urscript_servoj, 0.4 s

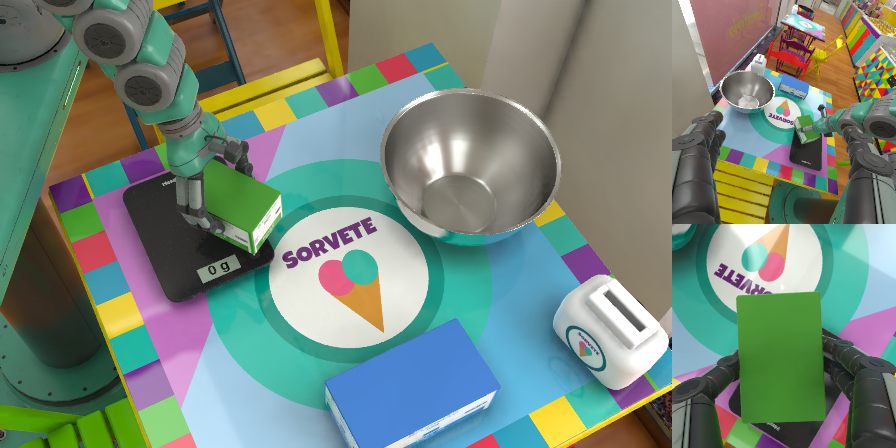R joints -32 3 -15 36 38 6 118, 446 -76 865, 32 -14 -94, -40 -92 0, 73, tips 0 -48 145, 12 42 146, -12 42 147. L joints 24 -4 27 29 1 21 31, 455 220 1194, 48 -69 -55, -70 -68 24, 126, tips 0 75 145, 12 -74 147, -12 -74 147. Camera 646 -685 1817, -4 53 -85, 99 10 1
servoj([-0.5547, 0.0608, -0.2604, 0.6277, 0.6614, 0.1039, 2.0625]) # right
rq_move(108) # right
set_thumb([0.000, -0.048, 0.145]) # right
set_index([0.012, 0.042, 0.146]) # right
set_middle([-0.012, 0.042, 0.147]) # right
servoj([0.4193, -0.0657, 0.4712, 0.5007, 0.0259, 0.3648, 0.5492]) # left
rq_move(0) # left
set_thumb([0.000, 0.075, 0.145]) # left
set_index([0.012, -0.074, 0.147]) # left
set_middle([-0.012, -0.074, 0.147]) # left

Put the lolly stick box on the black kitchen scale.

servoj([-0.6839, 0.0682, -0.3984, 0.6181, 0.8681, 0.1897, 2.3725]) # right
rq_move(138) # right
set_thumb([0.000, -0.019, 0.142]) # right
set_index([0.012, 0.018, 0.142]) # right
set_middle([-0.012, 0.019, 0.143]) # right
servoj([0.4213, -0.0659, 0.4724, 0.5012, 0.0253, 0.3644, 0.5484]) # left
